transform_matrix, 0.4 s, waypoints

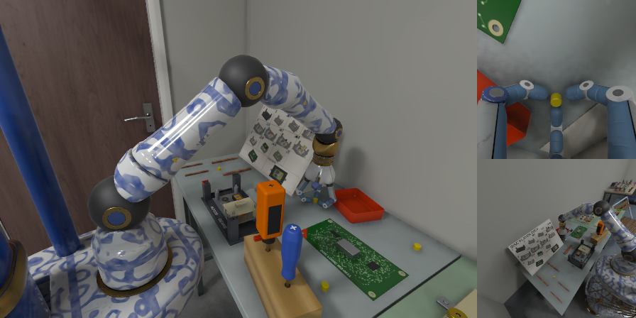R 603 -94 1, 3 4 -100, 7 100 4, 27, tips 0 -22 133, 19 11 132, -19 11 133. Base. Camera 15 -443 437, 56 73 -40, 79 -61 0
matrix: -0.997 0.070 0.029 0.603 0.071 0.997 0.042 -0.094 -0.026 0.044 -0.999 0.001; gripper: 0.027; thumb: 0.000 -0.022 0.133; index: 0.019 0.011 0.132; middle: -0.019 0.011 0.133
base: 0.000 0.000 0.000

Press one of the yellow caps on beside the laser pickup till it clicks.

matrix: -0.998 0.060 0.022 0.603 0.061 0.997 0.037 -0.094 -0.020 0.038 -0.999 0.001; gripper: 0.010; thumb: 0.000 -0.014 0.133; index: 0.011 0.006 0.133; middle: -0.010 0.006 0.133
